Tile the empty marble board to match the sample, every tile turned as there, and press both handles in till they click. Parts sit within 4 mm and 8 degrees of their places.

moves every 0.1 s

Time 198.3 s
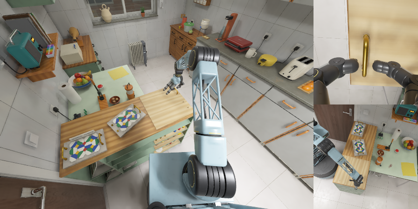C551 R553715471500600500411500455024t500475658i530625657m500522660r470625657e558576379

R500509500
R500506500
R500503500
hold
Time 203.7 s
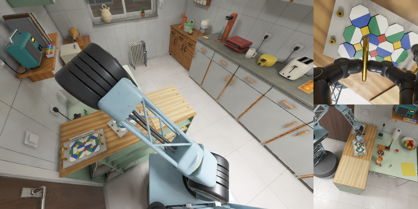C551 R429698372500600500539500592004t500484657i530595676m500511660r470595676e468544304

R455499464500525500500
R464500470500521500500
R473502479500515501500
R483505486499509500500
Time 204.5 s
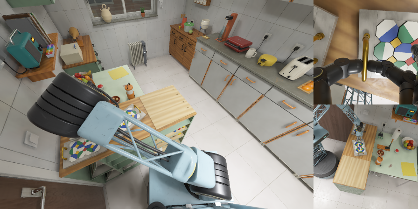C551 R413705359500600499566500576004t500484657i530595676m500511660r470595676e455553291

R501512500
R501508499
R500504500
hold
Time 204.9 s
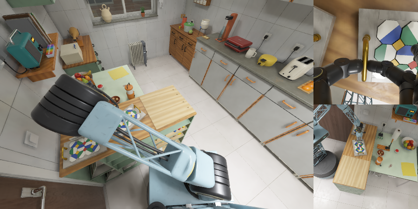C551 R413710359500600499565500576004t500484657i530595676m500511660r470595676e454555292

R500500500
hold
R501499500501501500500
hold
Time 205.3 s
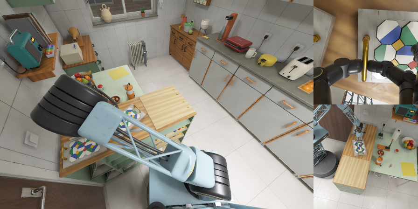C551 R413710359500600500566500575004t500484657i530595676m500511660r470595676e454556292

hold
R501502500
R503504500
R503504500
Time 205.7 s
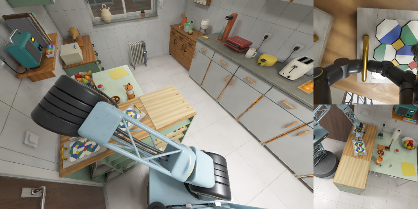C551 R414711359500600500566500575004t500484657i530595676m500511660r470595676e454556292

R501503500
R500503500
R500503500
R501503500
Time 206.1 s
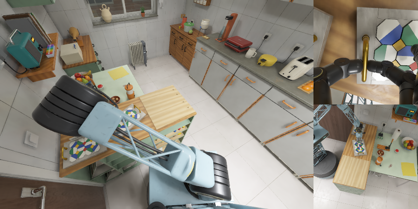C551 R414712359500600500566500575004t500484657i530595676m500511659r470595676e453557293

R501504500
hold
hold
R500501500
R500499500
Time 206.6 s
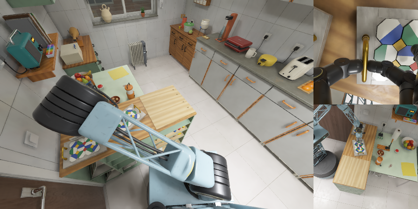C551 R414713359500600500566500575004t500484657i530595676m500511659r470595676e453557293

R501499500
hold
R501500500
hold
R501501500
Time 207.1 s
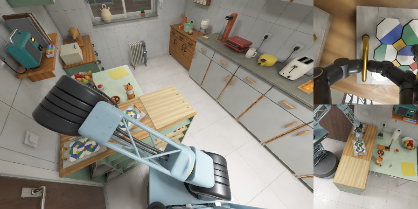C551 R414713359500600500566500575004t500484657i530595676m500511660r470595676e453557293

hold
R500502500
R500502500
hold
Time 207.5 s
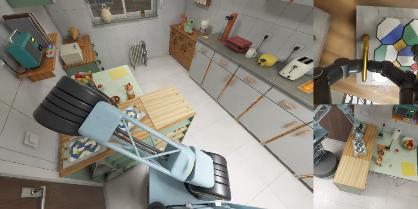C551 R414714359500600500566500575004t500484657i530595676m500511660r470595676e453557293

hold
hold
R500503500t500509496m500484491
R500507500t500509495m500484490
R501509500
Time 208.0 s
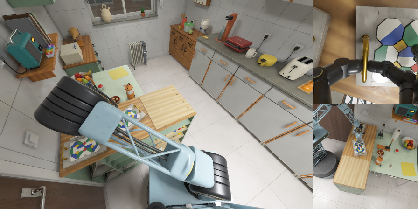C551 R414714359500600500566500575003t500484657i530595676m500511659r470595676e452558294

R501511500t500509496m500484491e495508502
R500511499e495508501
R501508500e497505501
R501500500
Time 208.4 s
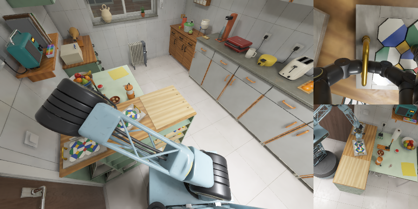C551 R414717359500600500566500575000t500486656i530595676m500506657r470595676e451560294

R501487500t500509496m500489494
R501483500t500510495m500488493
R500482500t500511494m500486491
R500485500m500484490
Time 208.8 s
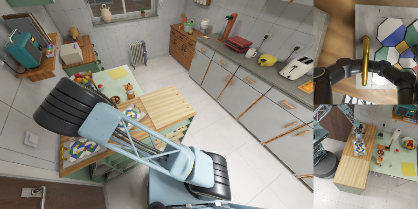C551 R415714359500600500566500575000t500487658i530595676m500507660r470595676e453558292

R500489499t500510494
R499492499
R499493499
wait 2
R499495499
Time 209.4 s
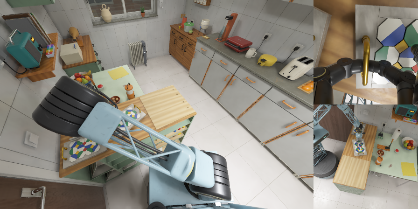C551 R415713359500600500566500575000t500488659i530595676m500507661r470595676e453557292

R499497499
R500498499
R500498500
R500498500
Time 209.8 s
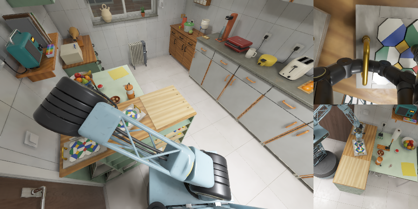C551 R415715359500600500566500575000t500488659i530595676m500507661r470595676e453558293

R500498500
R500497500
R501497500
R501497500
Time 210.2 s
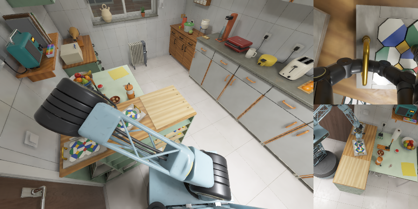C551 R414716359500600500566500575000t500487659i530595676m500506661r470595676e452559293

R501498501
hold
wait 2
Rt500508494i500503499m500488491r500502499
Rt500501497i500514492m500499496r500513493
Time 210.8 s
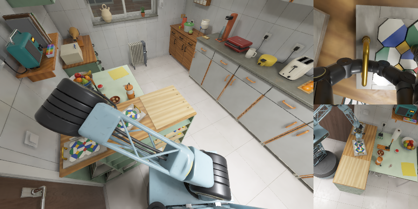C551 R414717359500600501566499575000t500488658i530595676m500505660r470595676e452559294

Rt500492499i500523486m500511499r500517491
Rt500490500m500516500r500522486
R501497500t500490499i500516489m500516500r500519487
Rt500492500i500511491m500510501r500513489
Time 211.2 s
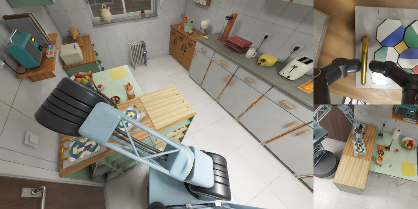C551 R414716359500600501566500575016t500479658i530618663m500518660r470617663e452559294

Rt500497499i500507494m500503500
hold
R501498499t500501500m500499500r500502499
R501494500r500501500
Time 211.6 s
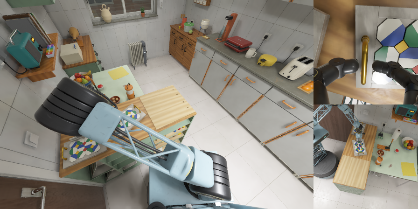C551 R414716359500600500566500575023t500476657i530624657m500522660r470625656e452559294

R500488500t500497501m500503500
R500483500t500494500m500507500
R501477500t500490501m500510500
R501471500t500489501m500511501
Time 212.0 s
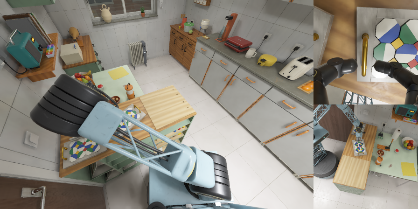C551 R414709359500600500566500575032t500471658i530625657m500527660r470625657e455554292

R500466500t500489504m500510504e510483488
R499463501e511483488
R498460503e513482489
R497456504t500498501e514482490
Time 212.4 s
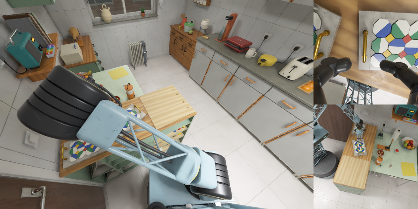C551 R414693360500600501566500575052t500461661i530625657m500536664r470625657e460546287

R496456505e514483492
R496458506e512486494
R496464506e510489495
R496470505e507492497
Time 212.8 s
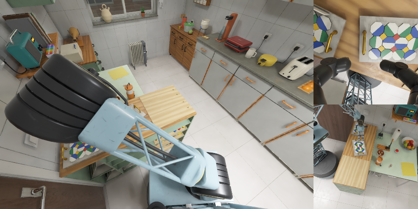C551 R412676362500600500566500575052t500461662i530625657m500537664r470625657e466539283

R497479504e505495498
R498487503e503497500
R499493501e501499500
hold
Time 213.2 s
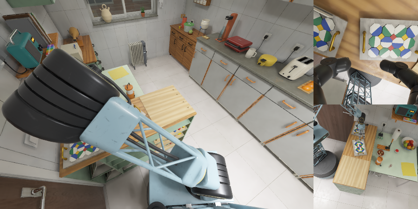C551 R411668363500600500566500575052t500461662i530625657m500537664r470625657e468537283

hold
R501500500
hold
hold
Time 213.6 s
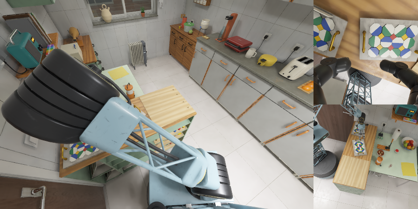C551 R411668363500600500566500575052t500461662i530625657m500537664r470625657e468537283

hold
hold
hold
hold
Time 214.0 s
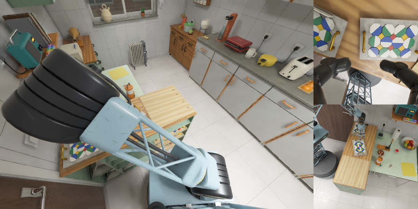C551 R411668363500600500566500575052t500461662i530625657m500537664r470625657e468537283

done
